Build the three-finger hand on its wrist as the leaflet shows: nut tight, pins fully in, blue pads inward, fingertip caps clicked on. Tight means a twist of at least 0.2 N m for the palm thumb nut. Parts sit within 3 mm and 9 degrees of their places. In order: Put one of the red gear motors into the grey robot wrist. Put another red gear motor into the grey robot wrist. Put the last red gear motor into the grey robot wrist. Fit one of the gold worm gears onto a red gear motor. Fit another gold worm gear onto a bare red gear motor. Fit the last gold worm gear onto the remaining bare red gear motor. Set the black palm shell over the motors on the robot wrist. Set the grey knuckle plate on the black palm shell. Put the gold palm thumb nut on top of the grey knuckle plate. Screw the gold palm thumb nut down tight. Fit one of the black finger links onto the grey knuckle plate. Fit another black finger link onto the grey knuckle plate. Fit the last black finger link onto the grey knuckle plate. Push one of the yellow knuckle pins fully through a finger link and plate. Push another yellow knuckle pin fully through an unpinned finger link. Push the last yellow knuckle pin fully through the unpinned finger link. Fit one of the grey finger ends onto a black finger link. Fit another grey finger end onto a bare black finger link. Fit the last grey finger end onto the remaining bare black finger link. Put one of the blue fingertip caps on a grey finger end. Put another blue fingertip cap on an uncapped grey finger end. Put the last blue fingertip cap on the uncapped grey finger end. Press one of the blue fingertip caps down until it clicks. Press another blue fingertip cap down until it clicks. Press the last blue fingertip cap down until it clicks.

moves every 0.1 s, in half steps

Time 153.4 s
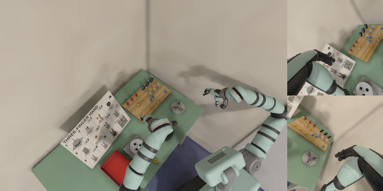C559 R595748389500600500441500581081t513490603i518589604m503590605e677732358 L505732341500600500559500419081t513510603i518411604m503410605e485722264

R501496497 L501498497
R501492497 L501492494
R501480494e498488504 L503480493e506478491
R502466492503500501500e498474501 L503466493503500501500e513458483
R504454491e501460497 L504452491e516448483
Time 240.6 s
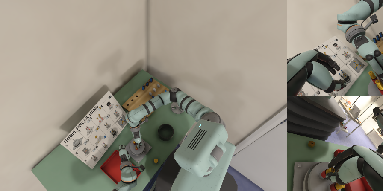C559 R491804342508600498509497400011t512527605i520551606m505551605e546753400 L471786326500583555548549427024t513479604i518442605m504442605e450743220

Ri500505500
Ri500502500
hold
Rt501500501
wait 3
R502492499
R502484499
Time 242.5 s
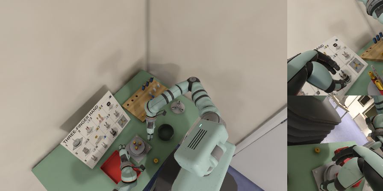C559 R511794354503600497476498403054t513506605i520573606m505573606e575743413 L471786326500583555548549427024t513479604i518442605m504442605e450743220

R563510534503532501500
R563514534503532501500
R562520532501534502500
R561528533501532502500
R556536529503528501500
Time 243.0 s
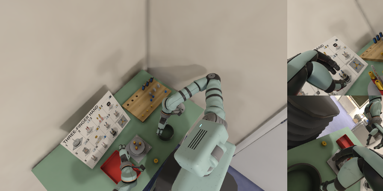C559 R528800363500600498447499416055t513506605i520573606m505573605e602735413 L471786326500583555548549427024t513479604i518442605m504442605e450743220

R544542522503526501500
R527542514503516501500
R515538505502506499500
R506526501500502500500
R503516501
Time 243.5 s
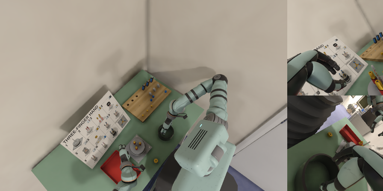C559 R535810367500600499436500423055t513506605i520573606m505573605e609735411 L471786326500583555548548427024t513479604i518442605m504442605e450743220

R502508499
R501502497
hold
hold
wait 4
R499498498
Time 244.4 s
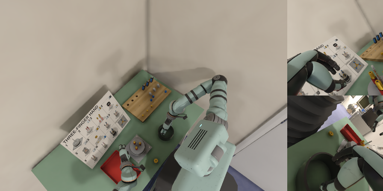C559 R535812367500600500436500423055t513506605i520573606m505573605e609737411 L471786326500583555548548427024t513479604i518442605m504442605e450743220

hold
R501496497
hold
hold
Rt500496500i500506499m500503500
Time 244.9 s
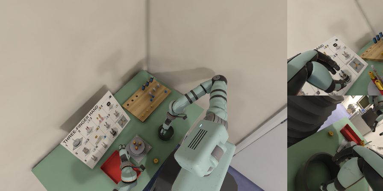C559 R535812367500600500436500423055t513505605i520573606m505573605e608737411 L471786326500583555548548427024t513479604i518442605m504442605e450743220

Rt500483498i499519495m500513498
Rt499473492i498530489m499526492
Rt499471486i498529486m498531487
Rt498479487i498519489m498522490
Rt501489491m499513492
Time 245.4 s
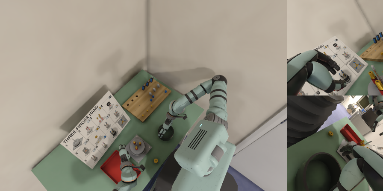C559 R535812367500600500436500423081t511472593i518608591m504607594e608737411 L471786326500583555548548427024t513479604i518442605m504442605e450743220

hold
Rt501498497i500501499
R502500499t500501500i500499501m499500500
R502506499t500504502i500496502m500498501
R501510497t500501501i500498501
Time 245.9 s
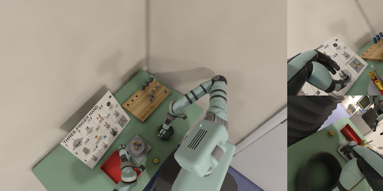C559 R535813367500600500436500423081t513471590i517607592m503609592e608737411 L471786326500583555548548427024t513479604i518442605m504442605e450743220

R501516497t500503503i500497502
R501520497t500508506i500494504m500497502
R502518499t500499500i500501500m500501500
R502514499m500501500
R501510497
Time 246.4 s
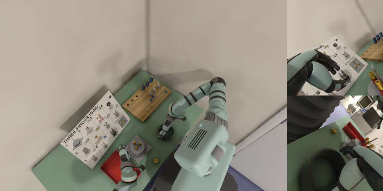C559 R535819367500600499436499423081t513472592i517607592m503609592e608741411 L471786326500583555548548427024t513479604i518442605m504442605e450743220

R502506499t500498498
R502502499
hold
hold
Rt500502502i500496503m500497502
Rt500504504i500494504m500495504
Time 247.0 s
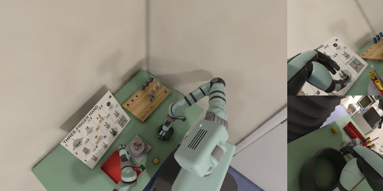C559 R535819367500600500436500423081t513472592i517606593m503607593e608742410 L471786326500583555548548427024t513479604i518442605m504442605e450743220

Rt500504504i500494504
Ri500495504m500495504
Rt500497497i500496503m500495503
Rt500497497i500495504m500495504
Ri500499500m500495503
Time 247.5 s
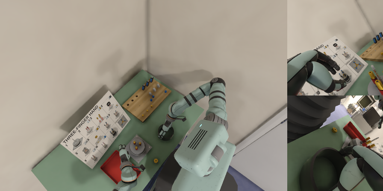C559 R535819367500600500436500423081t513472592i517599599m503600600e608742410 L471786326500583555548548427024t513479604i518442605m504442605e450743220

Rm500495503
Rm500495503
Rm500496503
Ri500501500
Rt500506504i500496502m500498500
Rt500513508i500491504m500495500
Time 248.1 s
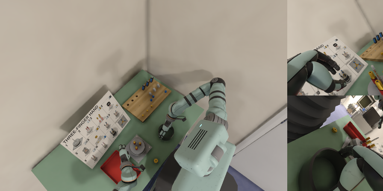C559 R535819367500600500436499423081t513472592i517599598m503594603e608742410 L471786326500583555548548427024t513479604i518442605m504442605e450743220

Rt500519510i500486505m500492501
Rt500514507i500491503m500492501
Rt500516507i500488504m500489502
Rt500516506i500487504m500488502
Rm500486502
